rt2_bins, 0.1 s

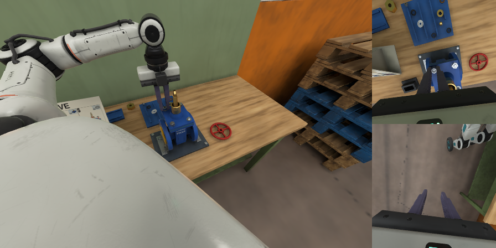R 382 -587 1128, 0 0 -100, 40 92 0, 45. L 375 374 991, 0 1 -100, 86 -51 0, 16. Base. Head 40 49. Camera 130 51 1331, 50 43 -75, 64 -76 0

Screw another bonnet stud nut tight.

0 128 128 128 128 128 128 164 128 128 128 127 129 87 232 128 128 128 128 128
